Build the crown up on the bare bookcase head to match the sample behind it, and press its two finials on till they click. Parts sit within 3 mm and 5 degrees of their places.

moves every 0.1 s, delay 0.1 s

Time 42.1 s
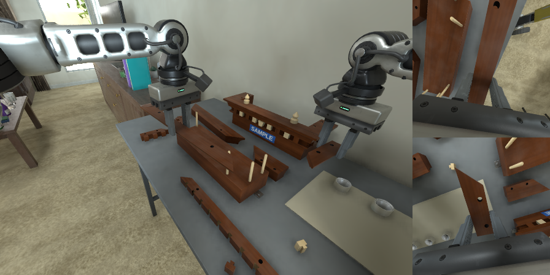C533 R568570339501600500449501586035e589518270 L476565352501600500424501435036e413515317 E524533

R458511513501496501500 L474499478500505501500
R458511513500496501500 L479500482500504501500e478504486
R460512513500496500500 L485500488499503500500
R462511512500497500500 L491500493
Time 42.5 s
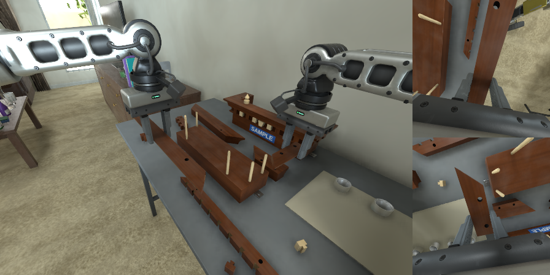C533 R549575344500600500444500583035e576521277 L466565344500600500420500440036e403517311 E524533

R469511509500497500500 L496499496
R478510507 L499499499
R488507504501499500500
R494505502
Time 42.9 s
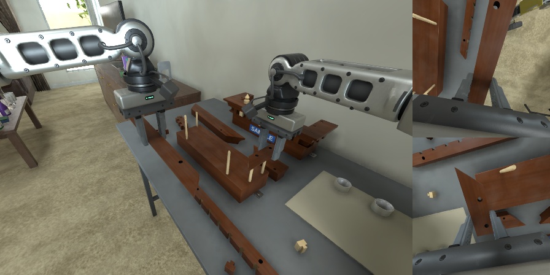C533 R539580348500600500441500581035e567525281 L465565343500600500420500441036e402518310 E524533

hold
hold
hold
R500501500499500501500
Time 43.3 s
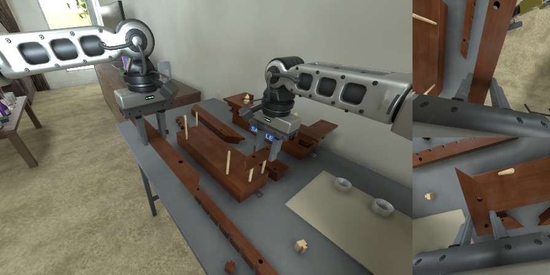C533 R538580348500600501441500581035e567525281 L465565343500600500420500441036e402518310 E524533

R500503500
R500505500
R501506500
R501510500
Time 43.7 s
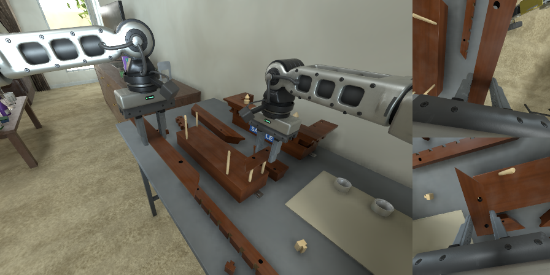C533 R538582348499600500441500581035e567526281 L465565343500600500420500441036e402518310 E524533

R501515500
R501518500
R501520500
R501521500
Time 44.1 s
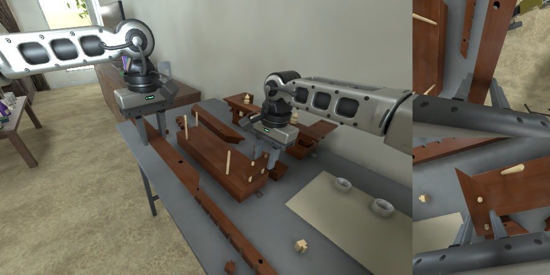C533 R539590348499600500441500581035e567530282 L465565343500600500420500441036e402518310 E524533

R500521500
R500519500
R500515500
R500510500
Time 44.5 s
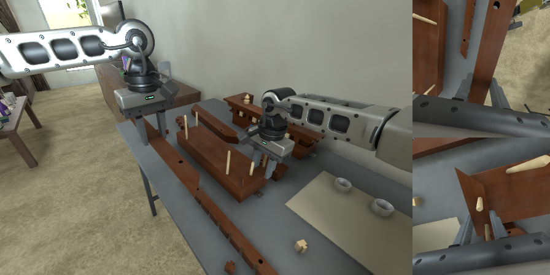C533 R539598348499600500441500581035e567534282 L465565343500600500420500441036e402518310 E524533

R500507500
hold
hold
hold
R500501500499500500513 L503501503
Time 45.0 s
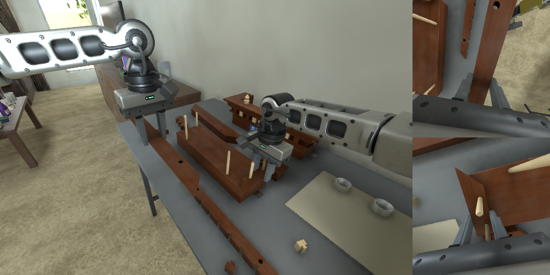C533 R539600348499600500441500581035e567535282 L465565343500600500420500441036e402518310 E524533

L507502508
R500497500500500500500 L514504515
R500491500 L520506520
R500483500 L524508525
